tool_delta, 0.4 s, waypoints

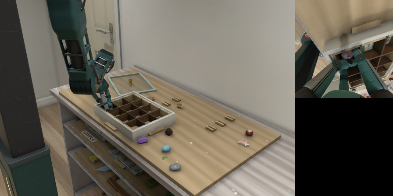R -200 642 1190, 23 97 -2, 97 -23 -9, 43, tips 0 29 135, 26 15 164, -26 15 164. Base. Camera 694, 0 45 90, 100 1 0

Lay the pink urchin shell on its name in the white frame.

R501498503501499501485t500500500i495497499m505497499 B500500500
